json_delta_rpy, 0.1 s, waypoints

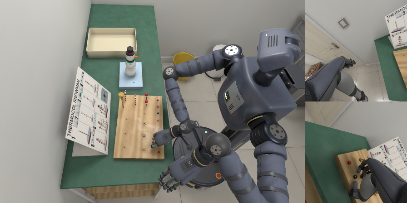R 464 76 19, 20 -24 -95, 92 38 10, 16, tips 16 25 106, 17 69 107, 6 43 74, -10 40 66, -22 39 59. L 462 316 349, 0 0 -100, -92 -38 0, 96, tips 15 12 123, 21 -106 124, 4 -106 125, -13 -107 122, -28 -104 102. Base. Camera 619 469 1090, -12 -53 -84, -99 11 7

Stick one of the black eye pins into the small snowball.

{"right": {"position": {"x": 0.3, "y": -0.5, "z": -0.7}, "rotation": {"roll": 0.5, "pitch": 0.5, "yaw": -0.1}, "grip": 0.12, "thumb": {"thumb_x": 1.0, "thumb_y": 3.4, "thumb_z": 1.0}, "index": {"index_x": 0.0, "index_y": -4.4, "index_z": 0.0}, "middle": {"middle_x": 0.0, "middle_y": 0.0, "middle_z": 0.1}, "ring": {"ring_x": 0.0, "ring_y": 0.1, "ring_z": -0.1}, "little": {"little_x": 0.9, "little_y": -0.4, "little_z": 0.6}}, "left": {"position": {"x": -0.2, "y": -0.3, "z": 0.1}}, "base": {"forward": -0.3, "left": 0.0, "turn_left": 0.0}}
